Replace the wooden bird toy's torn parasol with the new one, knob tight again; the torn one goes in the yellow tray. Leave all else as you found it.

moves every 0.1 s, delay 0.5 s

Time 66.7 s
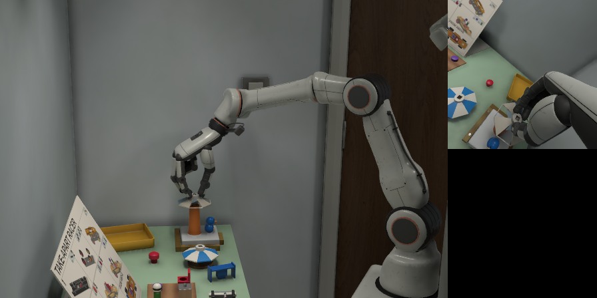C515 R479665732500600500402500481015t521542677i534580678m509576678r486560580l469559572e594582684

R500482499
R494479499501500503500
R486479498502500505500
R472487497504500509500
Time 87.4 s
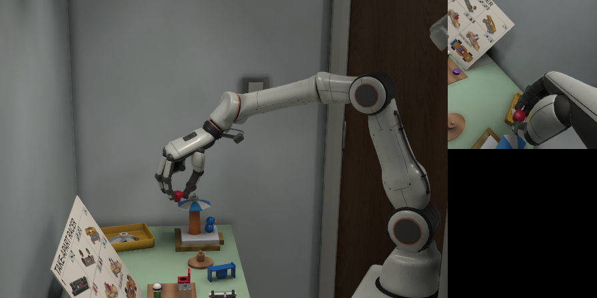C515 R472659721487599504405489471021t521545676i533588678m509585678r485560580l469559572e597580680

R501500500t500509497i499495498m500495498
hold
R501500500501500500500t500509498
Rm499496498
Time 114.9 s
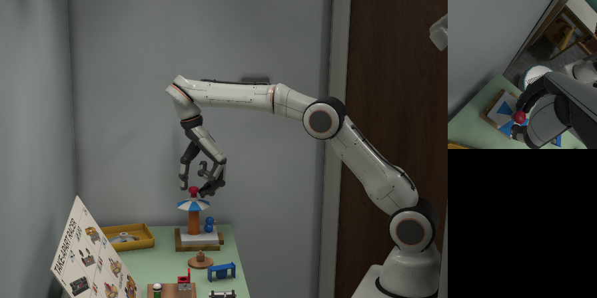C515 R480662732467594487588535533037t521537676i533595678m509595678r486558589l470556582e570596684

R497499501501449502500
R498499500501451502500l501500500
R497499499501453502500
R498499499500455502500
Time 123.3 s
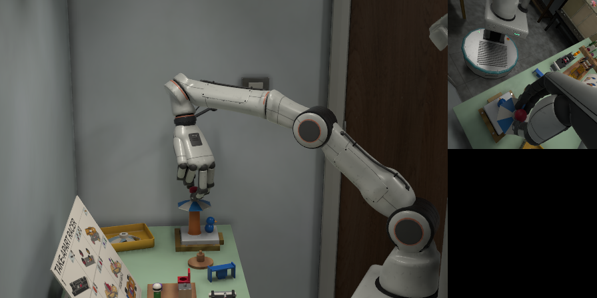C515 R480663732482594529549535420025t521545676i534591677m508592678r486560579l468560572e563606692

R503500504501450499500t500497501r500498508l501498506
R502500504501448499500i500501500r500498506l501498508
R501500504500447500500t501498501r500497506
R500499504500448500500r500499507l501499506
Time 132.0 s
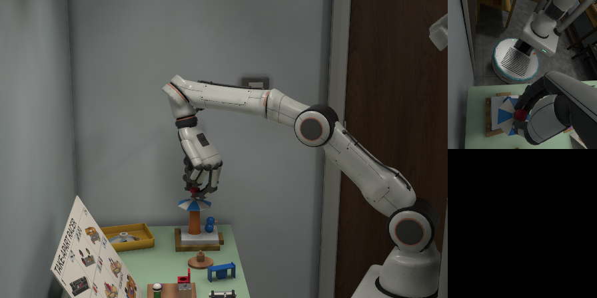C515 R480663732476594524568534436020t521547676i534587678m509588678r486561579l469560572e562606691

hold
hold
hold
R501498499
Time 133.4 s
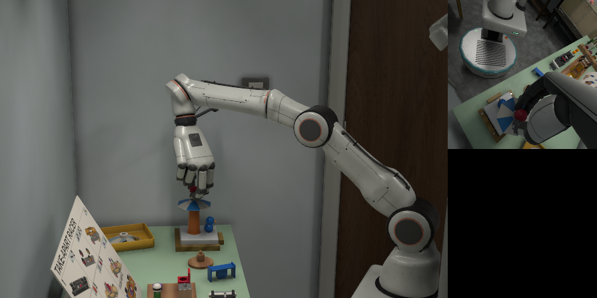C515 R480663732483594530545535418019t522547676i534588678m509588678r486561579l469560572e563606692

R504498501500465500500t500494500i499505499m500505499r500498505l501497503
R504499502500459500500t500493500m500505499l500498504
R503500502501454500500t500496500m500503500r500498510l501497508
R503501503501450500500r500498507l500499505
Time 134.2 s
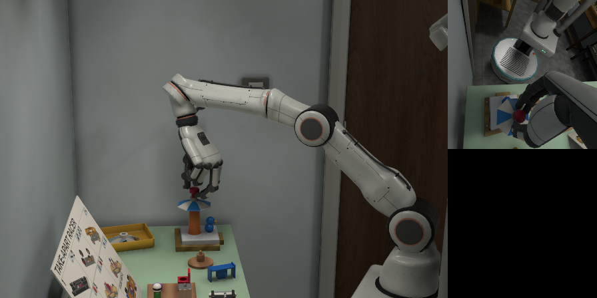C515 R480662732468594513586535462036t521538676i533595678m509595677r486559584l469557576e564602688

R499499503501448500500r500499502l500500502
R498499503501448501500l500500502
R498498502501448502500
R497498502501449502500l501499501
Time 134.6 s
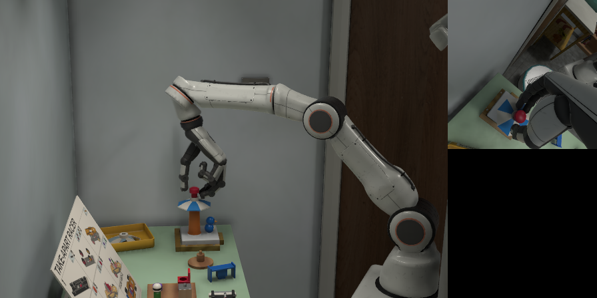C515 R480663732467594487588535533037t521538676i533595678m509596678r486558591l469556581e570596684

R497498501504449502500
R497499499507448503500
R498498497509448505500
R500497497510450507500
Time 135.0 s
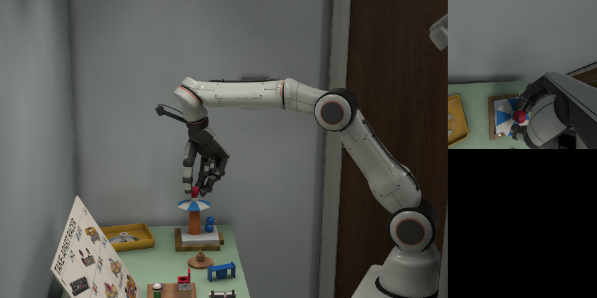C515 R480663732487594468538535586037t521538676i533595678m509596678r486557594l469556584e577590682

R501497497509455510500
R502498498507461511500
R502498499505466510500
R502499499503470509500
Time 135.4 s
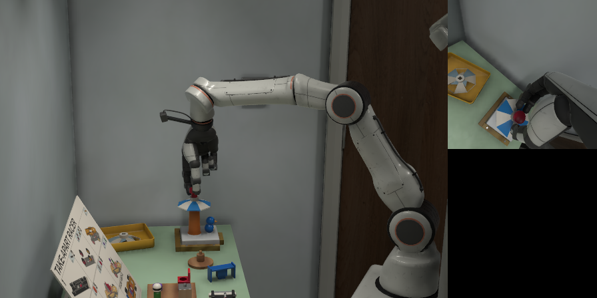C515 R480663732511596473465529589037t521538676i533595678m509596678r486557594l470555584e585585680

R502499499502474508500
R502499499500476507500
R502498499499476506500
R502499500499475505500
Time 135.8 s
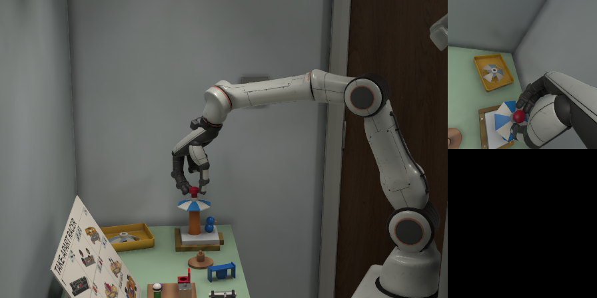C515 R480662732512599494415514550037t521538676i533595678m509596678r486557594l470555584e595580677

R502499500499476504500
R501499500498479503500
R501499500498487501500
R501500501499495500500
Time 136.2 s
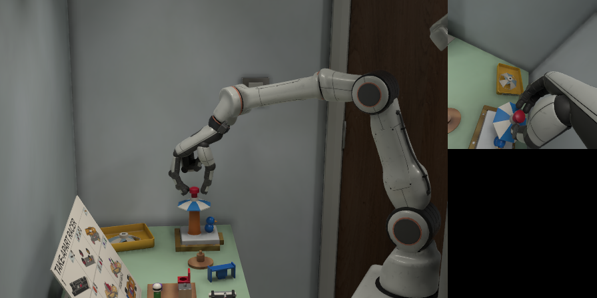C515 R480662732504600500401504513037t521538676i533595678m509596678r486557594l470555584e597580679

hold
hold
hold
hold
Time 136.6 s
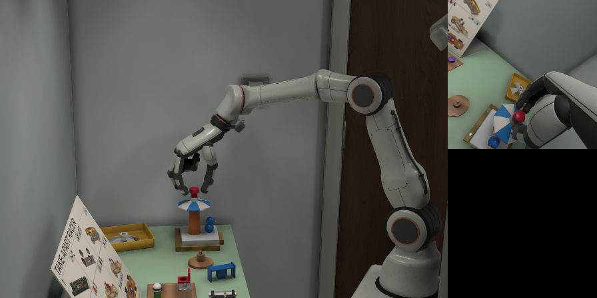C515 R480662732500600501402500482037t521538676i533595678m509596678r486557594l470555584e595581683

hold
R501500500
hold
hold
hold
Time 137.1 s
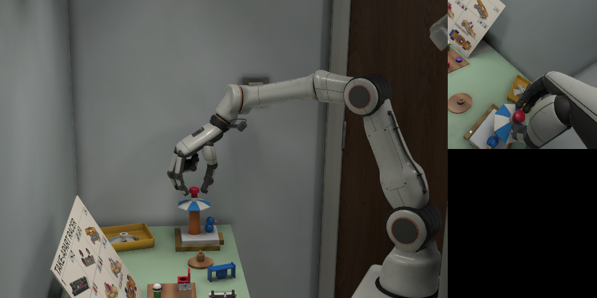C515 R480663732500600500402500478037t521538676i533595678m509596678r486557594l470555584e594582684

R500499500500501500500t500504500i500497500m500495500
R500499500500502500500
R501499499500502500500i500497500m500495500
R501499499500502500500t500503500i500497500m500495500
R501499500500503500500t500503500i500497500m500495500
R501499500500505500500t500503500i500496500m500495500
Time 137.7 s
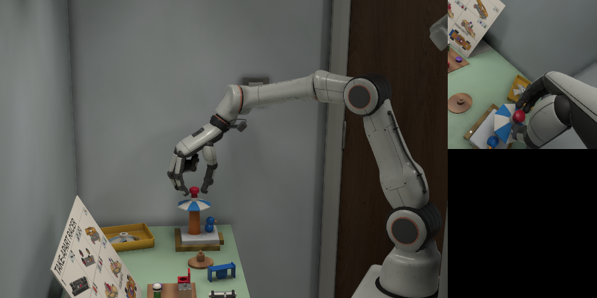C515 R480663732500600500402500479035t521538676i533595678m509595678r486557594l470555584e594582684

R501498499500512500500t500498500i500496500m500495500
R500499499500519500500i500496500m500500499
R501499499500523500500t500505499i500499500m500498499
R501499500501524500500t501516496i499496498m500494497r500501497l500501497
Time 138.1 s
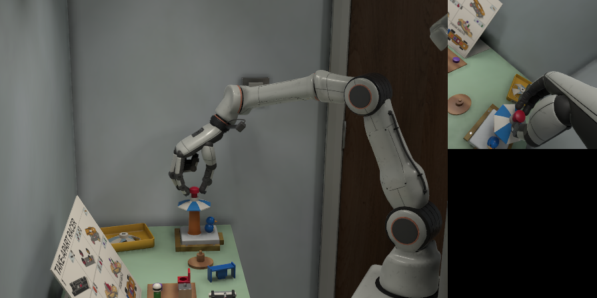C515 R480663732500600500402500482026t522542676i533591678m509587678r486557594l470555584e594582683

R501499500501523500500t502524494i499492497m499489496r500500496l501501496
R501499500501521500500t502524493i498490497m499487495r500500496
R501499500501520500500i498490497r500500496l501501496
R501499500501520500500i498489497r500500496
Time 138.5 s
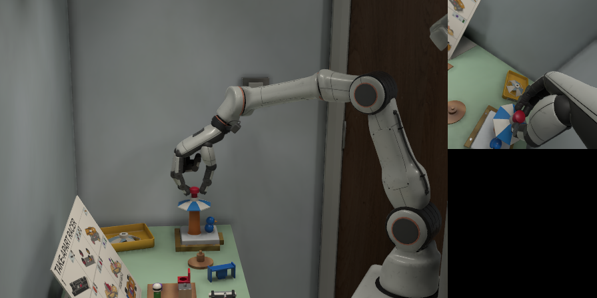C515 R480663732501600499400501507024t521541676i534587678m509586678r486557594l470555584e598580679

R501499500501520499500r500500496l500501497
R501499501501521499500r500501496l500501497
R501499500501522499500
R501499500501524499500t502523493r500501496l500501497
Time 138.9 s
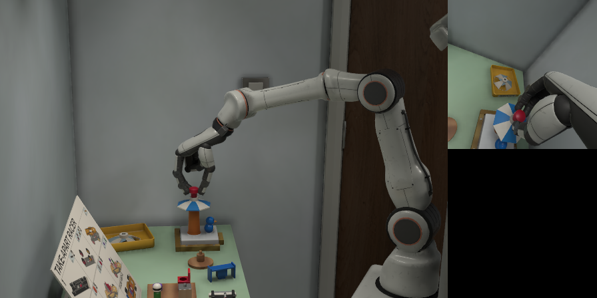C515 R480663732500600499406500535020t521545676i533587677m508585678r486557590l470556580e601578676

R501499500501528499500
R501499500501531499500r499501497l500501497
R501499500501532499500
R501499500501531499500t505523493r499502498
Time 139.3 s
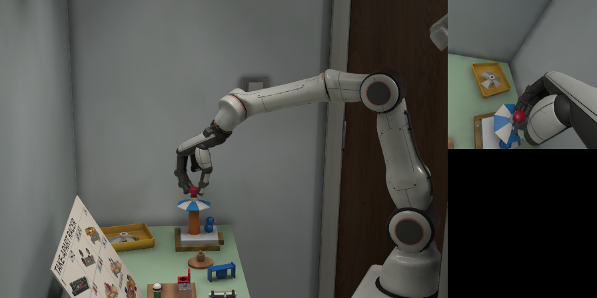C515 R480662732500600499424500565020t521545676i534587678m508585678r486558584l470558576e601578673

R501499500501525499500
R501499500500518498500
R501499500500510498500t507523493i498491497m500487494r500502499
R501499500500504499500
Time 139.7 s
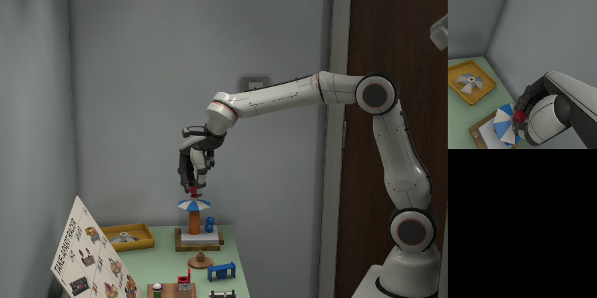C515 R480662732499600499459500591020t519545676i534586677m508585678r486558581l469559573e595579672

hold
hold
R502499500500508500500t509523493m499486494
R502499500500517500500
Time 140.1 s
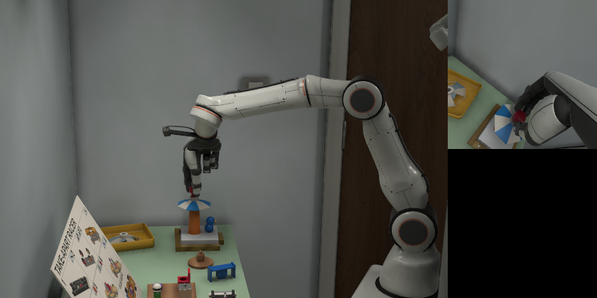C515 R480662732500600500486500599019t518545676i534585677m509586678r486560580l469559572e588582672

R501499500500522499500
R501499500500523499500
R501499500499521499500t510523493
R501499500499517500500
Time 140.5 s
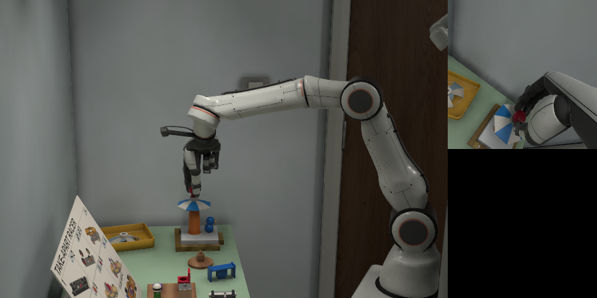C515 R480662732500600500487500599019t518545676i534585677m509586678r486561579l469559572e588582672

R500499501500509500500t511524492
R501499501500503499500
Rt513524493
R501499500
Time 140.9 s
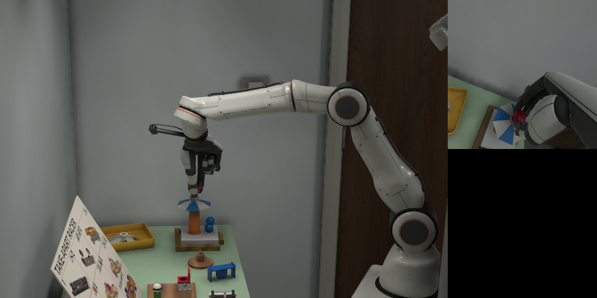C515 R480662732500600500518500598019t517545676i534586677m509585678r486561579l469559572e580586673

R501499500500502500500
R501499500500509500500
R501499500499517500500
R500499500499522500500t514523492i497489496
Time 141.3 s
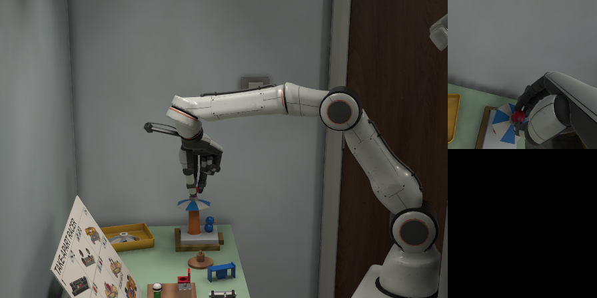C515 R480662732500600500529500596018t517545676i534586677m509584677r486561579l469559572e575589674

R500499500500523500500i497488496m500492496
R500500501500521499500i497486495
R501501501499517499500t511521493i497483494m500500501
R501501501499510500500
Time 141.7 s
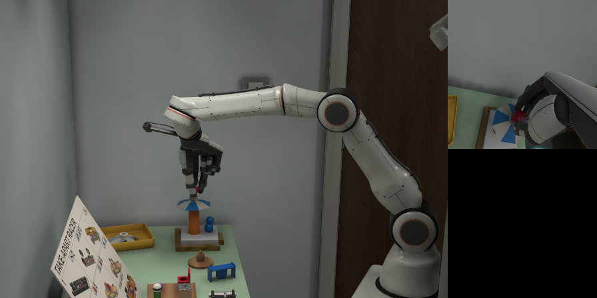C515 R480662732500600500537500593018t517545676i534586678m509583677r486561579l469559572e574590674

hold
hold
R501501502500497500500t510515496i497486496
R501501502500494500500t503505499i499495499
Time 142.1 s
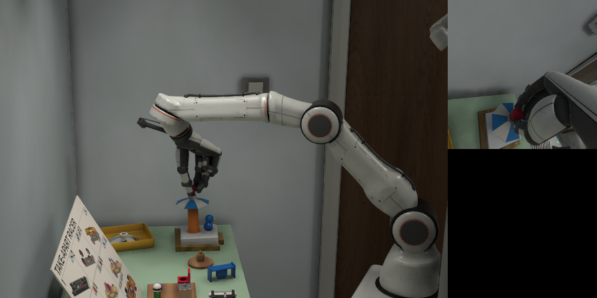C515 R480662731500600500565500576013t519549675i534590678m509575674r486561579l469559572e562601677

R501500501499494500500t500499500i500501500m500501500
R501500501500494500500t500499500i500501500m500502500
R501499501500494500500t500498500i500502500m500503500
R502495500500495500500t501498500i500502500m500504501
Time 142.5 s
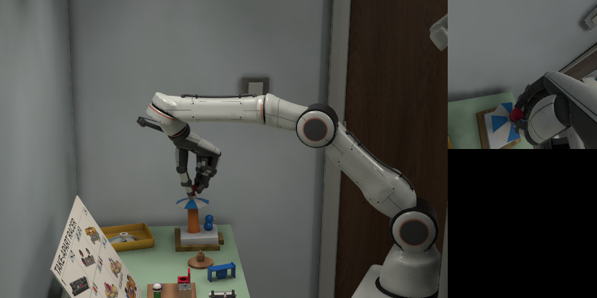C515 R480662732500600500566500575013t519549675i534590678m508576675r486561579l469559572e562601678

R502485501t501494500i500505499m500510501r500499502l500499502
R503474498500499502500t502486501i500510500m500521502
R508465491502498505500t503480501i500514500m500525501r500497508l501497507
R515461483504497509500t502485501i499512500m501522502r500498506l501498505
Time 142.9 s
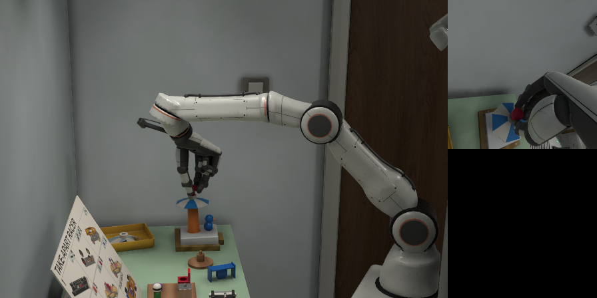C515 R480662732500600500559500581017t518546675i534592678m508577674r486561579l469559572e565598677

R520462477506497512500t501493500i499505500m501510501r500496506l501497505
R521466476506497512500t500499500r500498505l501498504
R517474480505497510500
R512482486503498507500i500499500r500500503l501500503
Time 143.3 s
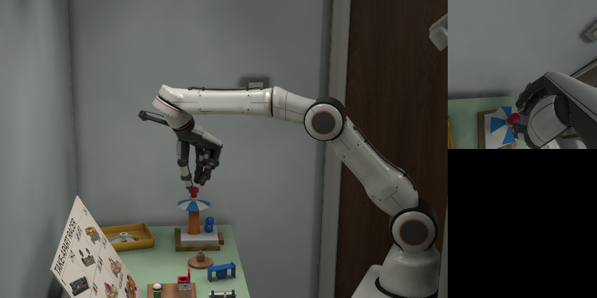C515 R481652730497600501556501583046t520533676i534602678m508598677r486559583l469557575e569594675

R506491493r500501502
R503497498r500501502l500501502
R501500500500500500500r500501502
hold
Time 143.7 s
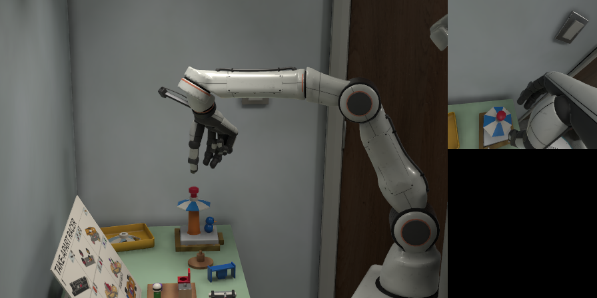C515 R487638721479597509551503586061t521526676i533608678m509608678r486556590l470554582e590581668

hold
R501499501
hold
hold
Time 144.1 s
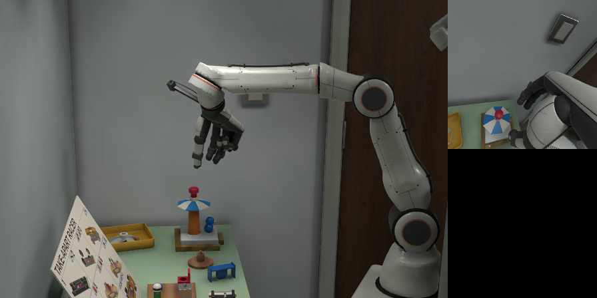C515 R488636719476597510550503586061t521526676i533607678m509608678r486557593l470555584e594579666

R502499501
hold
hold
hold
hold
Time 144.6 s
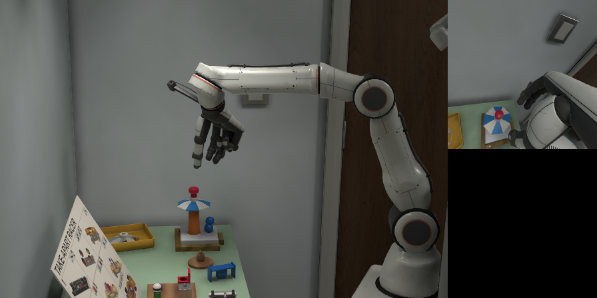C515 R488636719476597510550503586061t521526676i533607678m509608678r486557594l470555584e593579666

hold
hold
hold
hold
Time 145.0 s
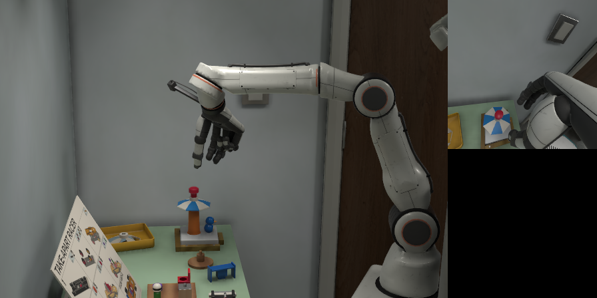C515 R489636719476597510550503586061t521526676i533607678m509608678r486557594l470555584e594579667

hold
hold
hold
hold
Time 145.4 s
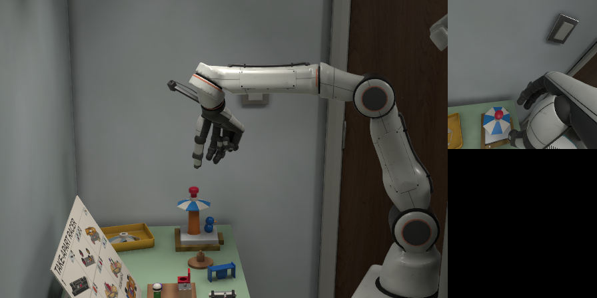C515 R489636719476597510550503586061t521526676i533607678m509608678r486557594l470555584e594579667

done
